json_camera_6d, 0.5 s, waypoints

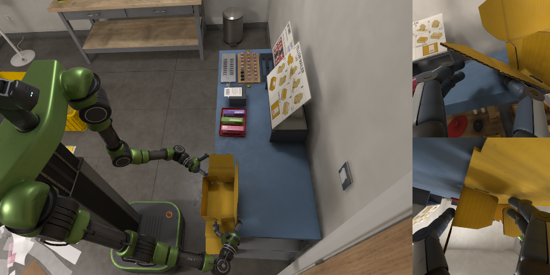R 101 413 1294, -9 -46 88, -87 46 16, 95, tips 0 -56 145, 12 55 146, -12 55 147. L 44 154 1472, 96 -4 -27, -2 98 -22, 58, tips 0 38 145, 12 -37 147, -12 -37 146. Base. Camera 2155, -9 -54 -83
{"right": {"position": [0.101, 0.413, 1.294], "rotation": [0.481, 0.755, 0.446, -0.872, 0.463, 0.157], "gripper": 0.095, "thumb": [0.000, -0.056, 0.145], "index": [0.012, 0.055, 0.146], "middle": [-0.012, 0.055, 0.147]}, "left": {"position": [0.044, 0.154, 1.472], "rotation": [-0.276, -0.216, -0.936, -0.020, 0.976, -0.219], "gripper": 0.058, "thumb": [0.000, 0.038, 0.145], "index": [0.012, -0.037, 0.147], "middle": [-0.012, -0.037, 0.146]}, "base": [0.000, 0.000, 0.000]}

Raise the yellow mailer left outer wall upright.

{"right": {"position": [0.101, 0.416, 1.301], "rotation": [0.508, 0.745, 0.433, -0.858, 0.481, 0.178], "gripper": 0.095, "thumb": [0.000, -0.054, 0.146], "index": [0.012, 0.061, 0.146], "middle": [-0.012, 0.056, 0.147]}, "left": {"position": [0.057, 0.156, 1.435], "rotation": [-0.406, 0.157, -0.900, 0.014, 0.986, 0.166], "gripper": 0.059, "thumb": [0.000, 0.038, 0.145], "index": [0.012, -0.037, 0.146], "middle": [-0.012, -0.037, 0.146]}, "base": [0.000, 0.000, 0.000]}
